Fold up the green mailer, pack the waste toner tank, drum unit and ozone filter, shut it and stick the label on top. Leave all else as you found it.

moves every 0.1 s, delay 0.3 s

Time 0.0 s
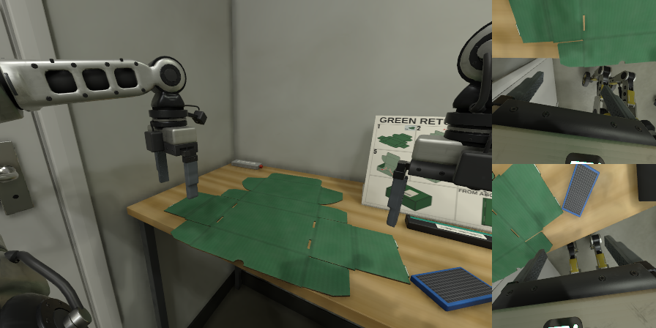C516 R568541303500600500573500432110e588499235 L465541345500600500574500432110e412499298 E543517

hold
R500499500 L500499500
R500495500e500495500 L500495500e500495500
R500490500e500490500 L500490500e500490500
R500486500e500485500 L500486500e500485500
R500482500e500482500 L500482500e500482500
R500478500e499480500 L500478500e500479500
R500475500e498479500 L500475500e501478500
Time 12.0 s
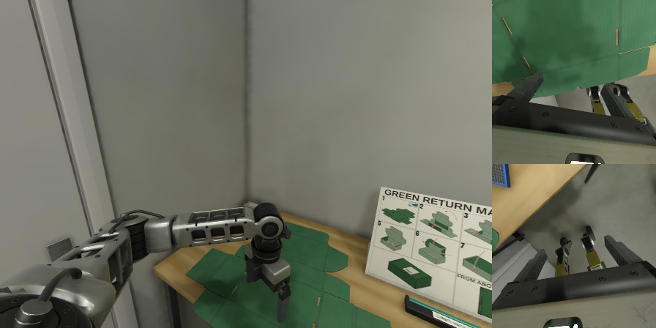C516 R572610255500600500556500417110e616564197 L514613342500600500556500417110e445563333 E543517

B500500531
L501500500 B501500514
B507500511
R501500499 L502500500 B518500524
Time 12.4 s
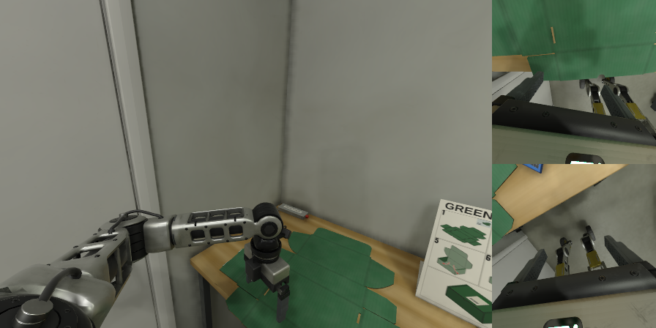C516 R572610256500600500556500417110e616564198 L513613342500600500556500417110e444563332 E543517

R501500501 L501501501 B530501542
B539502554
L499501501 B544503561
B544502561
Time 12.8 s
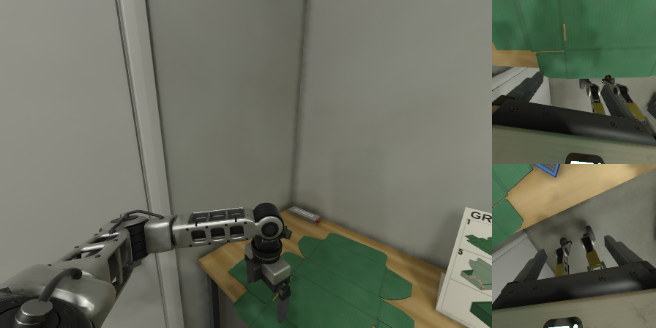C516 R572610256500600500556500417110e615564196 L514613342500600500556500417110e444563332 E543517

B539502555
B530501543
B519501527
L500499499 B507500511
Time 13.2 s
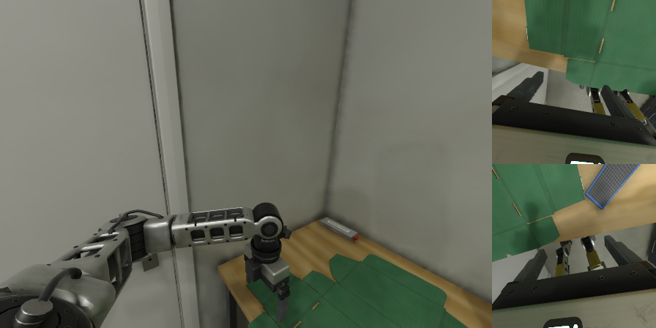C517 R572610255500600500556500417110e614564195 L513613341500600500556500417110e443563331 E543517

L501499499
hold
hold
hold
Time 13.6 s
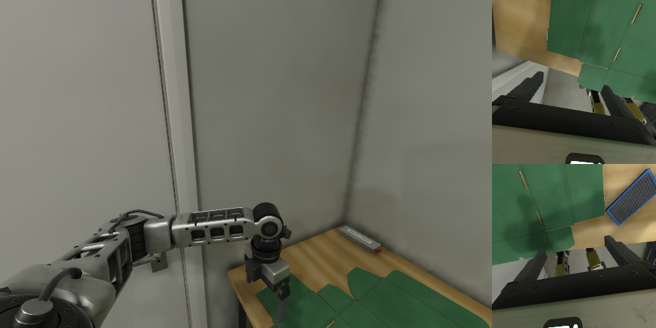C517 R572610255500600500556500417110e616564199 L514613341500600500556500417110e442563331 E543517

hold
hold
E490507
E465525
E432549
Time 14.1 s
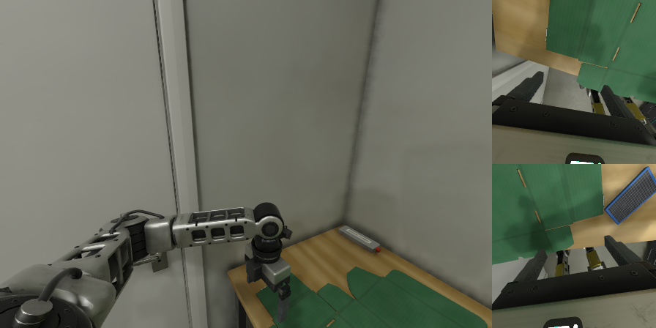C516 R572610256500600500556500417110e616564199 L514613342500600500556500417110e443563332 E543517

E401571
E383583
E383584
E401571
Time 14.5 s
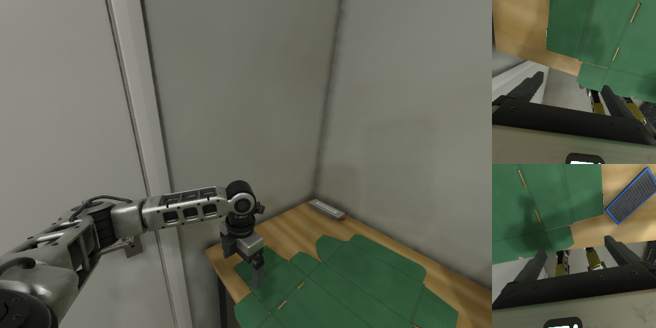C524 R565606268500600500570500429110e619560220 L493610342500600500570500429110e424560319 E533524

E434547
hold
hold
hold
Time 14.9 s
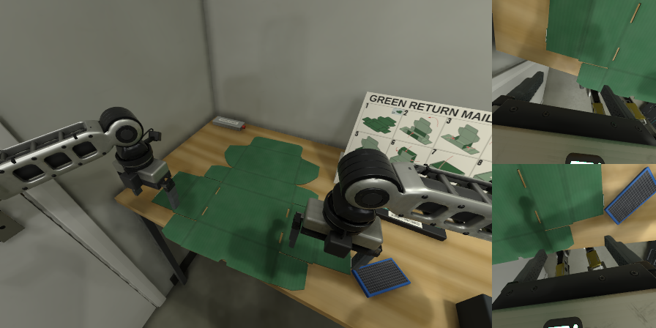C544 R538598295500600500595500470110e608552278 L439602326500600500595500470110e390552275 E505544

hold
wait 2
R500500500500500500460 L500500500500500500460
R500500500500500500460 L500500500500500500460
R500500500500500500460 L500500500500500500460
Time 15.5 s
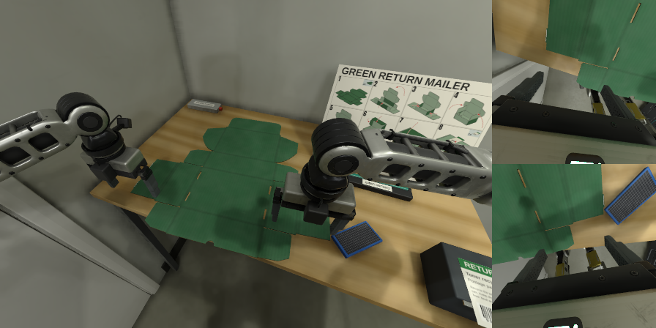C547 R533597298500600500597500477110e604551286 L432601322500600500597500477110e386551266 E501547

L500500500500500500460
R500500500500500500460 L500500500500500500460
R500500500500500500460 L500500500500500500470
R500500500500500500460
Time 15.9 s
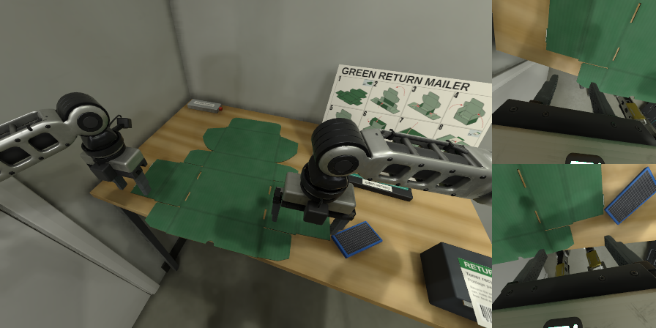C547 R533597298500600500597500477106e604551286 L432601322500600500597500477059e386551266 E501547

R500500500500500500464
hold
hold
hold
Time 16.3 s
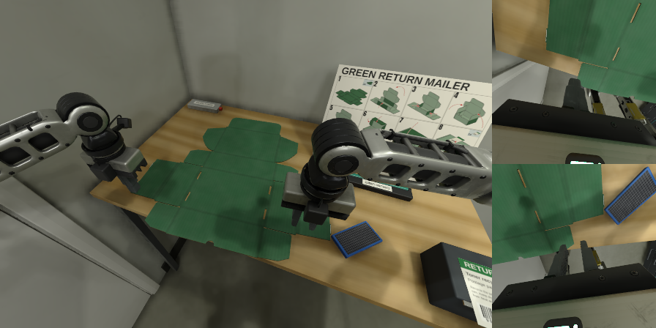C547 R533597298500600500597500477026e604551286 L432601322500600500597500477000e386551266 E501547

hold
R500501500 L500501500
R501519500 L501517501
R502544500 L502540502
R503551500 L502545502500501500500
R502543500 L501534501
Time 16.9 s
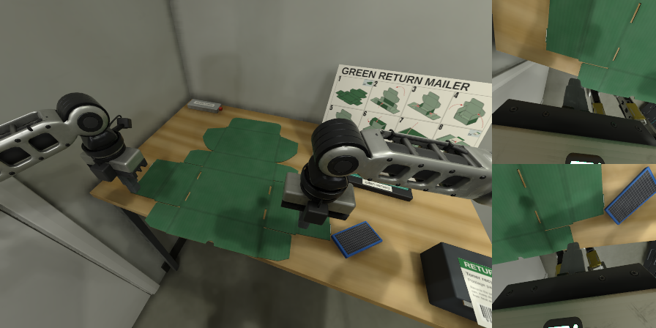C547 R533598298500600500597500477000e604551286 L432602322500600500597500477000e386551266 E501547

R501531500 L501524500
R500522500 L501519500
R500513501 L500512500
R499505500
